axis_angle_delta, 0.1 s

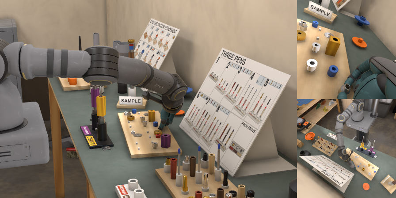R 571 237 794, -26 20 -95, 61 79 0, 5, tips 15 26 90, 15 51 92, 5 37 58. Base. Camera 91 -1221 1339, 27 92 -28, 96 -29 -1

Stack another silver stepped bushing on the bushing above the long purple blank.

position: 0.0 0.0 0.1; rotation: -0.01 1.00 -0.02 0.1; gripper: 0.2; thumb: 0.0 0.2 -0.1; index: 0.1 -0.2 -0.1; middle: 0.0 0.0 0.0
